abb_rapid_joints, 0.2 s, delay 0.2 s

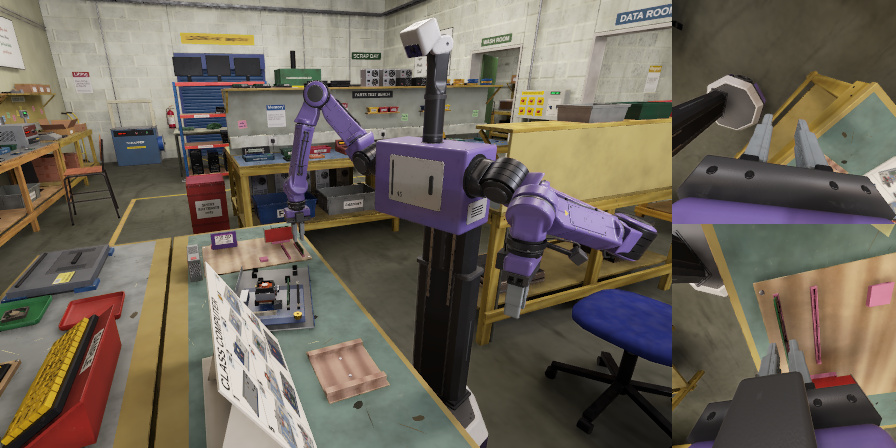R joints 162 32 -42 135 -41 -16 -72, 259 -448 55, 0 0 -100, 93 -35 0, 16. L joints 144 114 48 132 -44 -142 -2, 330 419 176, 0 0 -100, 99 17 0, 33. Torso joints 807. Base. Camera 1037 675 599, -62 -71 -34, -75 66 -2
T_ROB_R: MoveAbsJ [162.1,31.8,-42.4,135.4,-40.7,-15.7,-71.9], vmax, fine, tool0;
T_ROB_R: g_MoveTo 16.4;
T_ROB_L: MoveAbsJ [143.8,114.4,48.4,131.6,-43.5,-141.6,-1.6], vmax, fine, tool0;
T_ROB_L: g_MoveTo 32.8;
Set_torso [807.4];
Set_base [0.0,0.0,0.0];

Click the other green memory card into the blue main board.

T_ROB_R: MoveAbsJ [159.6,32.0,-41.2,134.9,-41.4,-13.9,-71.4], vmax, fine, tool0;
